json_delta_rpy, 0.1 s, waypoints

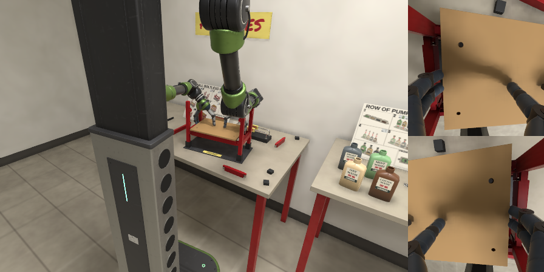R 603 -101 894, 4 14 -99, -1 -99 -15, 100, tips 0 -59 145, 12 58 147, -12 58 146. L 606 89 895, 3 -14 -99, -2 -99 14, 100, tips 0 59 145, 12 -58 147, -12 -58 146. Base. Camera -631 -513 1477, 81 40 -44, 45 -89 1

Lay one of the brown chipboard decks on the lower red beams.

{"right": {"position": {"x": 0.0, "y": 7.2, "z": -8.1}, "rotation": {"roll": 0.4, "pitch": 0.2, "yaw": 0.4}, "grip": 0.68, "thumb": {"thumb_x": 0.0, "thumb_y": -0.1, "thumb_z": 0.5}, "index": {"index_x": 0.0, "index_y": -20.9, "index_z": 0.5}, "middle": {"middle_x": 0.0, "middle_y": -21.8, "middle_z": 1.3}}, "left": {"position": {"x": -0.8, "y": -6.2, "z": -8.3}, "rotation": {"roll": -0.7, "pitch": 0.0, "yaw": -0.3}, "grip": 0.67, "thumb": {"thumb_x": 0.0, "thumb_y": 0.3, "thumb_z": 0.0}, "index": {"index_x": 0.0, "index_y": 20.9, "index_z": 0.3}, "middle": {"middle_x": 0.0, "middle_y": 23.1, "middle_z": 1.0}}, "base": {"forward": -0.3, "left": -0.6, "turn_left": 0.0}}
